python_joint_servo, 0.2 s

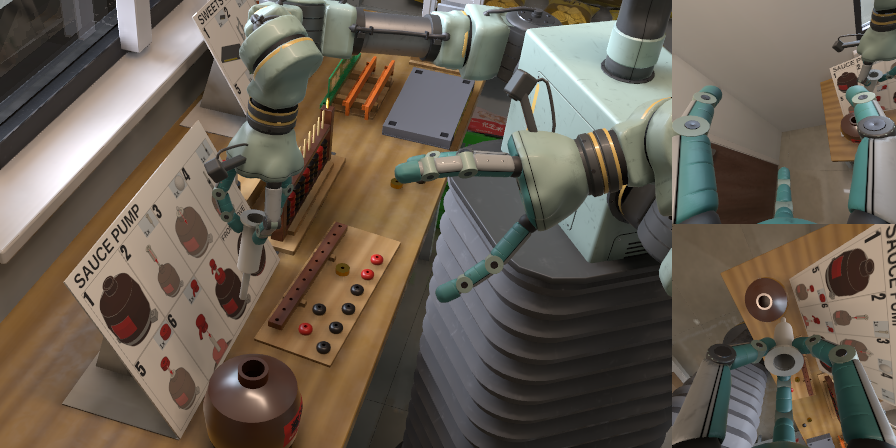R joints 95 14 -72 91 -139 130 -65, 519 -7 344, 14 6 -99, 8 -100 -5, 23, tips 0 -19 145, 17 10 145, -17 10 146. L joints 105 69 -45 143 -132 104 -67, 414 255 556, 90 -25 -37, -29 -95 -7, 142, tips 0 82 147, 71 -41 147, -71 -41 147. Torso joints 399. Base. Camera 727 861 1079, -27 -73 -63, -95 30 6
right.servo_j([1.663, 0.238, -1.255, 1.580, -2.432, 2.277, -1.136])
right.gripper.move(0.023)
right.move_thumb(0.000, -0.019, 0.145)
right.move_index(0.017, 0.010, 0.145)
right.move_middle(-0.017, 0.010, 0.146)
left.servo_j([1.827, 1.211, -0.788, 2.500, -2.300, 1.817, -1.166])
left.gripper.move(0.142)
left.move_thumb(0.000, 0.082, 0.147)
left.move_index(0.071, -0.041, 0.147)
left.move_middle(-0.071, -0.041, 0.147)
torso.move(0.399)
base.move(0.000, 0.000, 0.000)

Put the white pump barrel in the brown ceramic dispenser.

right.servo_j([1.667, 0.135, -1.293, 1.423, -2.409, 2.267, -1.173])
right.gripper.move(0.008)
right.move_thumb(0.000, -0.007, 0.139)
right.move_index(0.000, 0.000, 0.136)
right.move_middle(0.001, 0.000, 0.136)
